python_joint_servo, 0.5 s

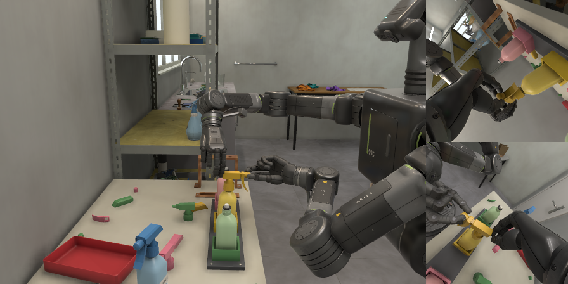R joints 88 44 -81 86 117 -75 -61, 486 -154 195, 4 0 -100, -16 99 0, 0, tips 16 44 124, 24 54 125, 6 51 125, -10 41 61, -22 40 55. L joints 52 -1 -97 110 -41 -83 -10, 386 -164 186, 99 16 4, -16 99 0, 12, tips 15 -31 125, 24 -59 126, 6 -57 126, -10 -40 66, -22 -39 60. Torso joints 297. Base. Camera 481 855 564, 2 -97 -26, -100 -2 0
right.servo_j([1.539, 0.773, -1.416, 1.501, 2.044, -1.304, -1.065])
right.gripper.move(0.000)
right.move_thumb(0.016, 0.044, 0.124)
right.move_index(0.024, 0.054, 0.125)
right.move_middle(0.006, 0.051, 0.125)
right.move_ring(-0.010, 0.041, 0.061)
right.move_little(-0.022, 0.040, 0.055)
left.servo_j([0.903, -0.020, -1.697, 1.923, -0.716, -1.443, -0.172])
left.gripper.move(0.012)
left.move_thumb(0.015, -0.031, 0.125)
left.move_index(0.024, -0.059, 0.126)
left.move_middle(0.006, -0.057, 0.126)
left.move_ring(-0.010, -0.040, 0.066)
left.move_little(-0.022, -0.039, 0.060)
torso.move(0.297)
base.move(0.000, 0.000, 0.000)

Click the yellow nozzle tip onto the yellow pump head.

right.move_thumb(0.016, 0.047, 0.123)
right.move_index(0.023, 0.052, 0.124)
right.move_middle(0.006, 0.048, 0.124)
left.gripper.move(0.000)
left.move_thumb(0.017, -0.047, 0.120)
left.move_index(0.022, -0.050, 0.124)
left.move_middle(0.005, -0.049, 0.123)
left.move_ring(-0.010, -0.040, 0.063)
left.move_little(-0.021, -0.039, 0.057)
